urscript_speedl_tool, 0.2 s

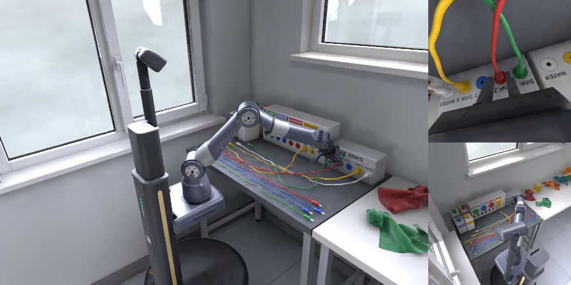R 553 745 1299, 54 75 39, -58 -1 81, 28. Base. Camera 812, -3 42 91, 100 6 0

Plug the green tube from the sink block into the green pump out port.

speedl(in_tool([0.001, 0.046, -0.119, -0.12, 0.00, -0.13]), a=5)
rq_move(190)
set_base([0.000, 0.000, 0.00])
